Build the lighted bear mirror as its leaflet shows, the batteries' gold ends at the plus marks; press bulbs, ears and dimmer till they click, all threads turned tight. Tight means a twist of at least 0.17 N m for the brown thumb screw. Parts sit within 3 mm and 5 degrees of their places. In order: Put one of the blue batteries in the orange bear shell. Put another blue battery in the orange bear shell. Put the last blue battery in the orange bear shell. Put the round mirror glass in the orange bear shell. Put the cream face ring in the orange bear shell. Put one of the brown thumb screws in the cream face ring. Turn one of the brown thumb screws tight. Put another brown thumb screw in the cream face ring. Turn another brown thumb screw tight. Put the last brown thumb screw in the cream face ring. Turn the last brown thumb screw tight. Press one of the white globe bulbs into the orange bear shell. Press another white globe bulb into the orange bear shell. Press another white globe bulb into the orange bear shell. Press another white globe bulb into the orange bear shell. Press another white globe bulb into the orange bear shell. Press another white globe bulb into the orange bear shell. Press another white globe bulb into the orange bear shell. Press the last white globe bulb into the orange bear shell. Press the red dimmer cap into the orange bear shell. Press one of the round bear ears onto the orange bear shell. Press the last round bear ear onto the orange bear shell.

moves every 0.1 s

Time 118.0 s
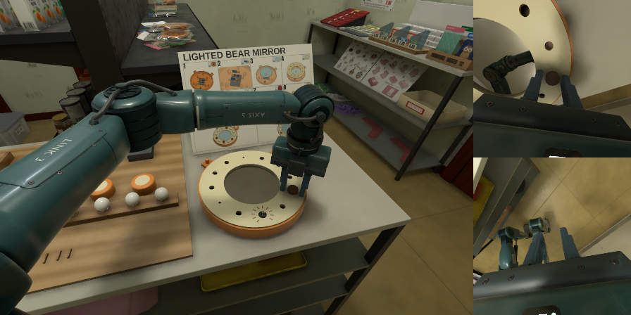C539 R597575274500600500594500465030e634531209 L534600344500600499596500472034e461543327 E517539

L500500500500440500500e499497500
L500500500500440500500
L500500500500439500500
L500501500500439500500
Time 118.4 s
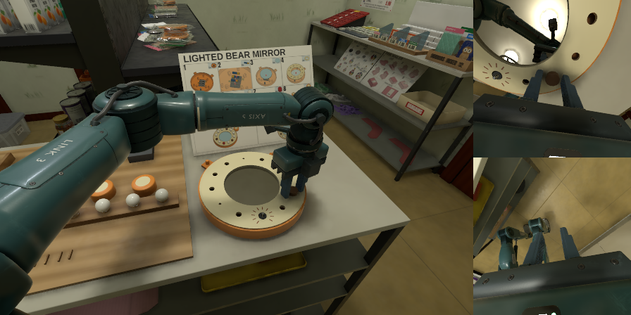C539 R597576274500600500594500465030e634532209 L534601343500600499581501558034e461544327 E517539

L500500500501440500500
L500500500500440501500
L500500500500440501500
L500500500500440500500
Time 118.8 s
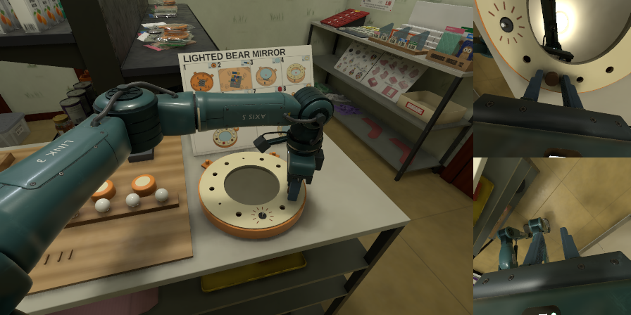C539 R597576274500600500594500465030e634532209 L534601344500600499506501600034e461544327 E517539

L500500500501439500500
L500500500500440500500
L501500500500441500500
L500500500500440501500
